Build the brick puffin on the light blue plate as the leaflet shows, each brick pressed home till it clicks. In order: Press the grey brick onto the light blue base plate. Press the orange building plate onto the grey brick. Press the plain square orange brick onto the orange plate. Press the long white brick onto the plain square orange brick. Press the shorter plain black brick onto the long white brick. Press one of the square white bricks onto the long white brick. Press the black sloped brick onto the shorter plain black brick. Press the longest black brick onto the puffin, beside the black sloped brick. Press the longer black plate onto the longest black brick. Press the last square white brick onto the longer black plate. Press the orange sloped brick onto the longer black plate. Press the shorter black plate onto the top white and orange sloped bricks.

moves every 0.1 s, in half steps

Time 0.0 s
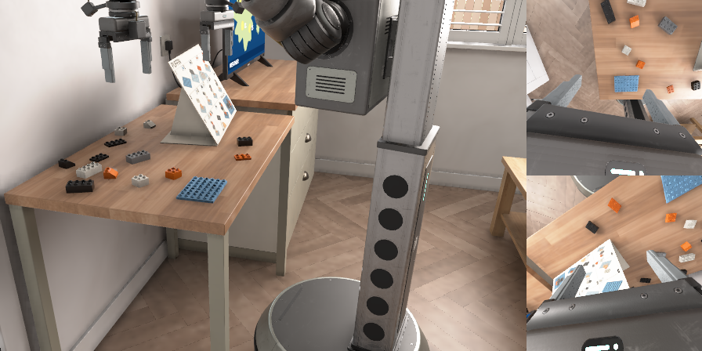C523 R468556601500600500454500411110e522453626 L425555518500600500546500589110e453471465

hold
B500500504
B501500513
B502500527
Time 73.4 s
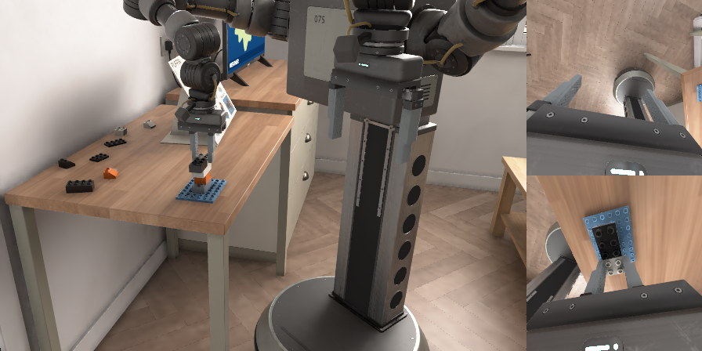C523 R464609529500600501402500520031e425512566 L537554406500600500438500579110e597472411

R500506500
R500504500
R500502500500500498500
hold
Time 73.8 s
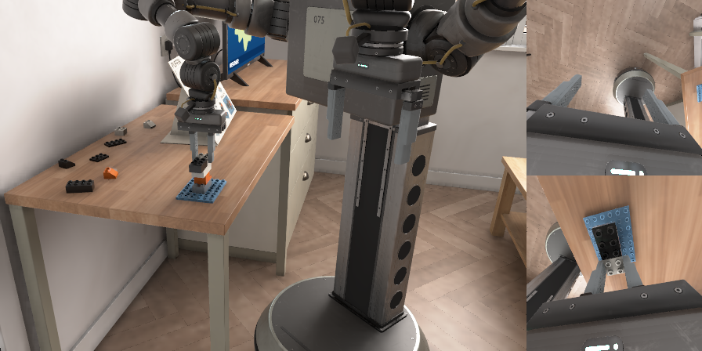C523 R464609529500600501402500519031e425512566 L537554406500600500438500579110e597472411

hold
R500502500500500500516
hold
hold
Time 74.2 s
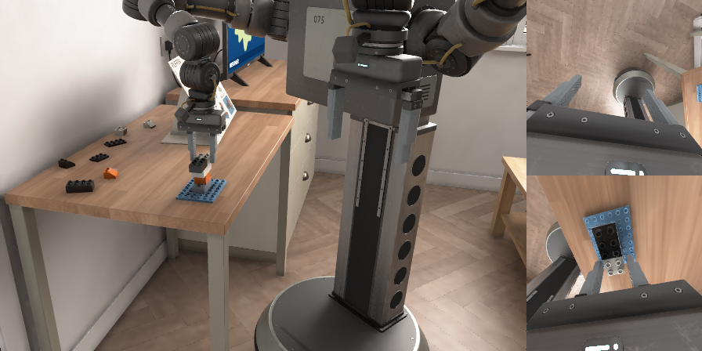C523 R464609529500600501402500519047e425513566 L536554406500600500438500579110e597472411

hold
R500496500
R500488500498500500500
R500476500496500500504
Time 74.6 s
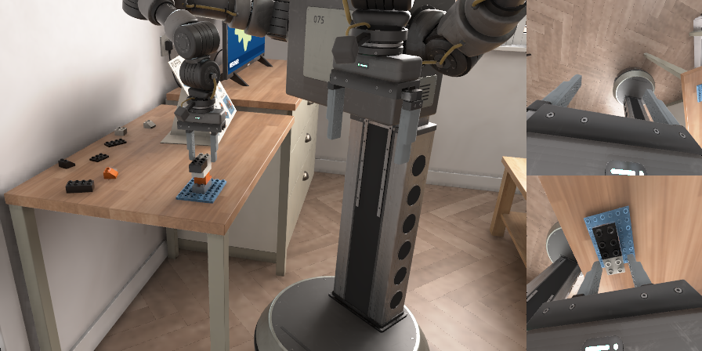C523 R464608529500600500402500519051e425512566 L536554406500600500438500579110e597472411

R496462500496500500500
R488452502494502502500
R464462509492508502500
R439480520490518502500e490488584
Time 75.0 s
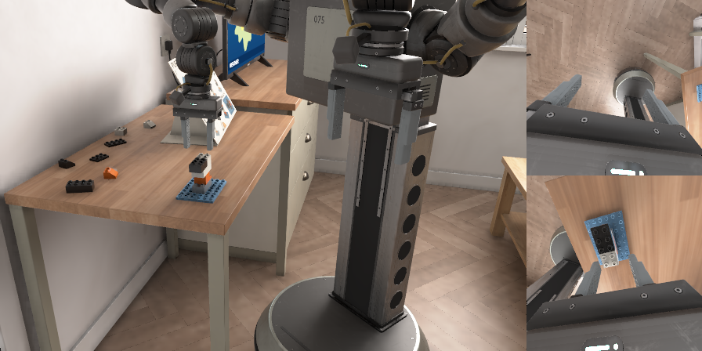C523 R460600529499600496403500523051e424506573 L537554406500600500438500579110e597472411

R409496530490536504500e487502602
R389504535488554506500e491512610
R379508537488568508500e493522608
R377510539486572510500e499522598
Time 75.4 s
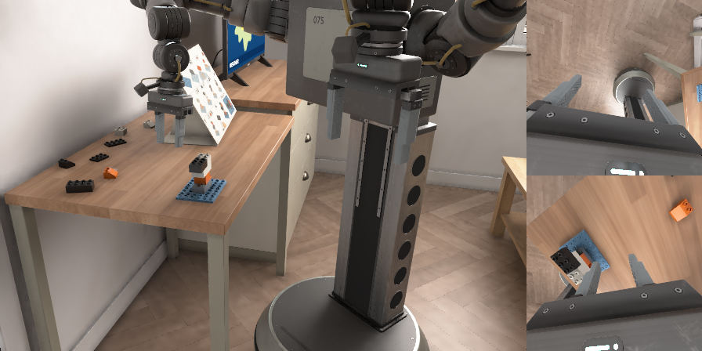C523 R439601536493599489417500556051e422508593 L536554406500600500438500579110e597472411

R377512541488572512500
R377514541490572512500
R377518541492574514500
R375520539494574514500
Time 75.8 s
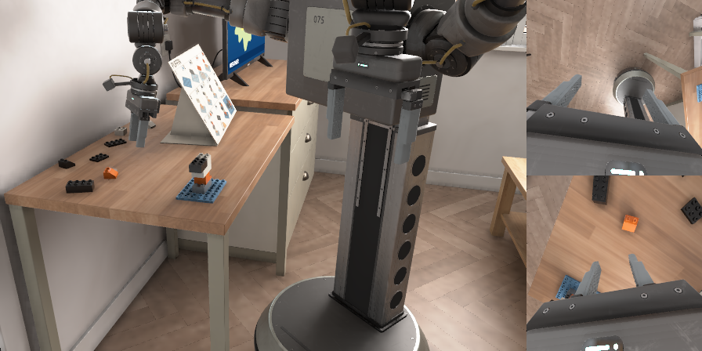C523 R415604544480597489452500588051e423513606 L536554406500600500438500579110e597472411

R375522539496574516500
R379524539498572516500e496516492
R381526539498572512500e495514478
R383526539500572506500
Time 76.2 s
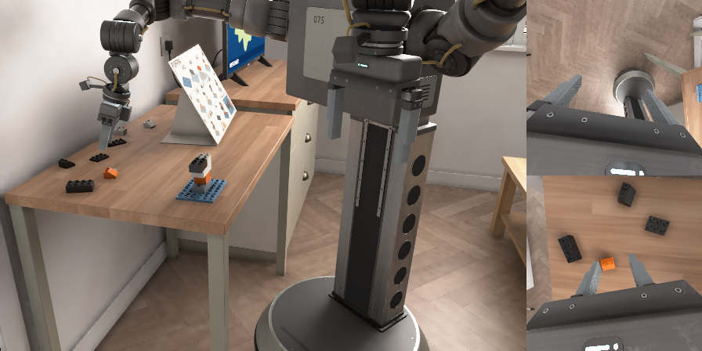C523 R392608552470595499499500600051e422516606 L536554406500600500438500579110e597472411

R383526539500572502500
R387528539500570500500
R399530533500558502500
R413528526500544502500
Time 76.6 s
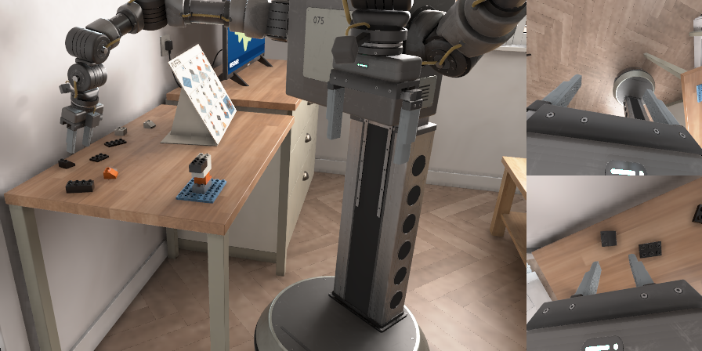C523 R371614559472595512541500591051e421521597 L536554406500600500438500579110e597472411

R435524518500526502500
R458518511500512500500
R478514503
R488512500
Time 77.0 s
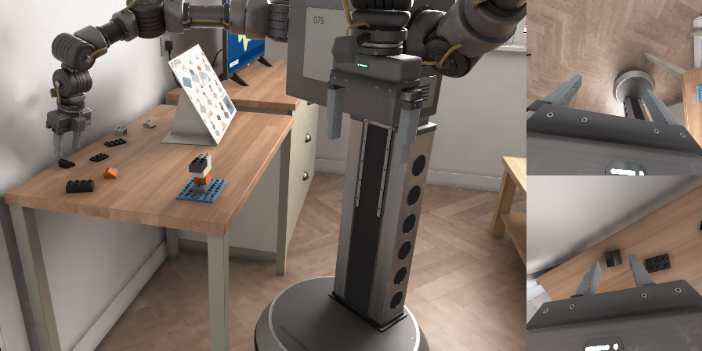C523 R363617561474595515548500587051e420526591 L536554406500600500438500579110e597472411

R496506498500500502500
hold
R500500500
hold
hold
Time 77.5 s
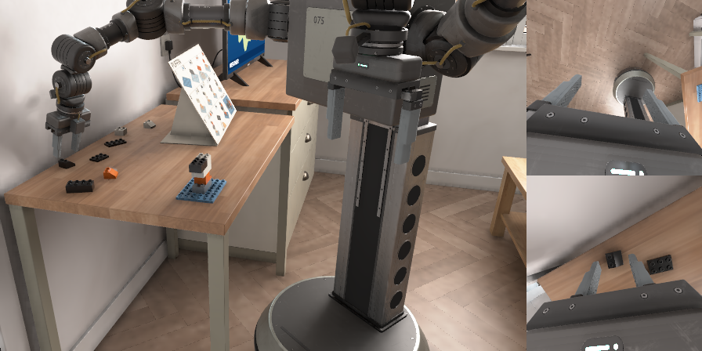C523 R362618561473595515549500587051e420527590 L536554406500600500438500579110e597472411

R500508500
R498518500500502500500
R498528500
R498530500
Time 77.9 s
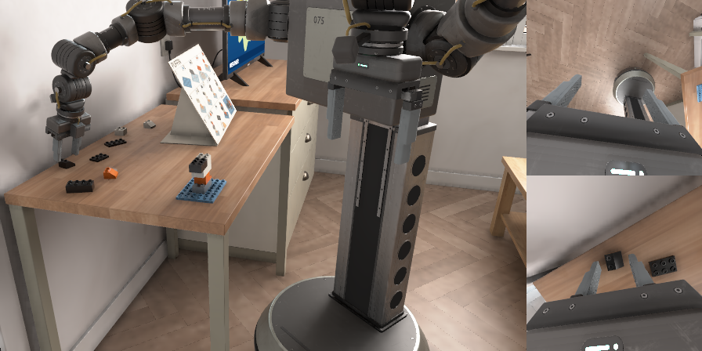C523 R362621561473595515549500587051e420529589 L536554406500600500438500579110e597472411

R498528500
R500524500500500500494
R500516500
R500512498
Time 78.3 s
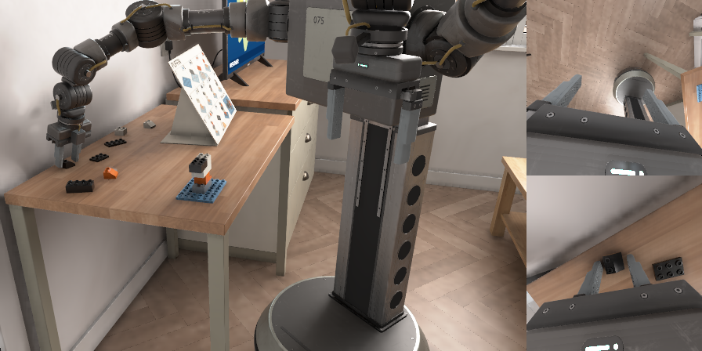C523 R362626561473595515549500587045e420532588 L536554406500600500438500579110e597472411

R500508500
R500506500
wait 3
R500498500500500500460
R500498500500500500460
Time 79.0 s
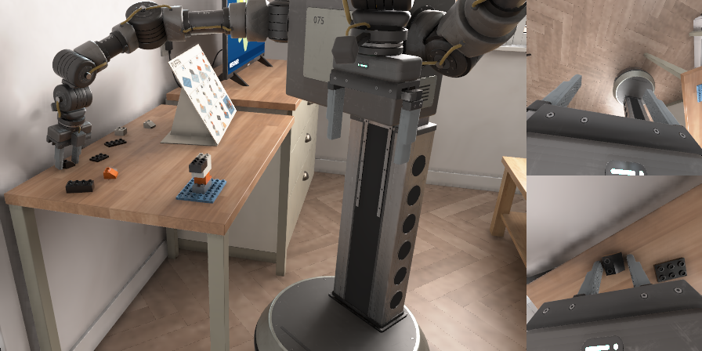C523 R362627561473595515549500587045e420533587 L536554406500600500438500579110e597472411

R500500500500500500460
hold
R502500500500500500469
hold
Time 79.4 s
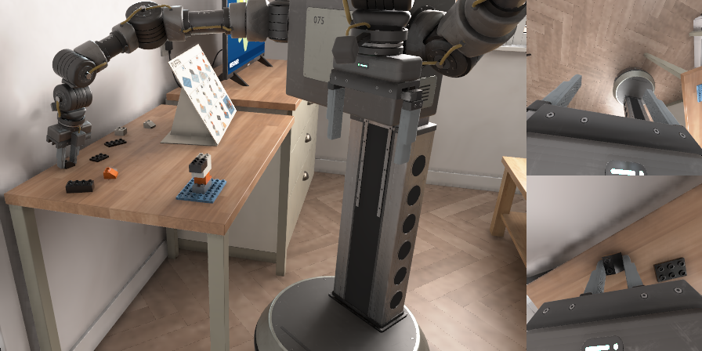C523 R362627561473595515549500587031e420533587 L536554406500600500438500579110e597472411

hold
R500502500
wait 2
R500494500
R500482500
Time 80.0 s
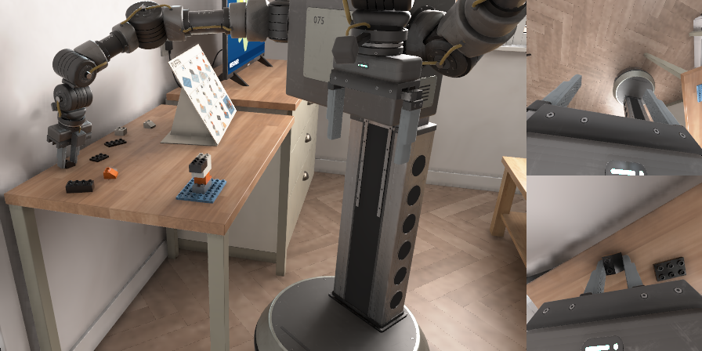C523 R362627561473595515549500587031e420533587 L536554406500600500438500579110e597472411

R498462500
R500446500
R506444498e500458508 Le500498500
R514456494
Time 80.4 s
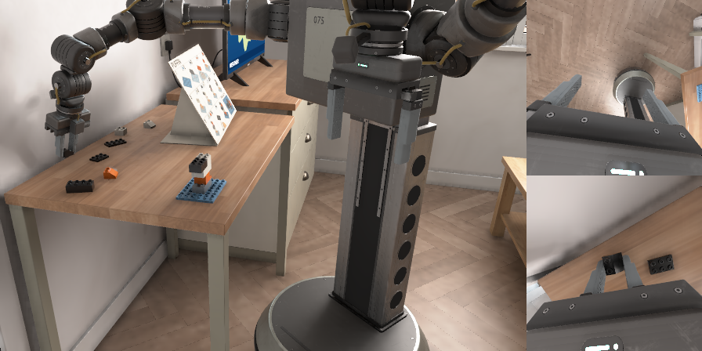C523 R362618561473595515549501587031e420527590 L536554406500600500438500579110e597472411

R526486487
R537518481
R539542479
R532550483
